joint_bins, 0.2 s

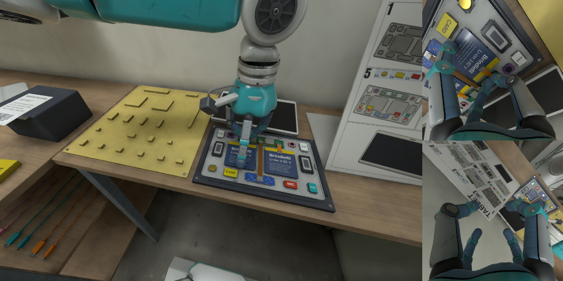R joints 117 52 -85 98 110 -102 -23, 439 -182 382, 10 -26 -96, 1 97 -26, 60, tips 0 -37 123, 36 0 123, 0 36 123, -36 0 123. L joints 68 17 -75 86 66 -84 -10, 412 4 23, 3 -1 -100, 1 100 -1, 0, tips 0 5 123, 75 0 122, 0 -5 123, -75 0 122. Torso joints 429. Base. Head 13 46. Camera 154 18 259, 68 16 -71, 22 -97 0

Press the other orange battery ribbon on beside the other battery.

128 129 128 130 128 128 129 121 128 128 128 128 128 128 128 128 128 128 128 128 131 129 131 133 130 124 131 0 128 128 128 128 128 128 128 128 128 128 128 128 128 128 128 128 128 128
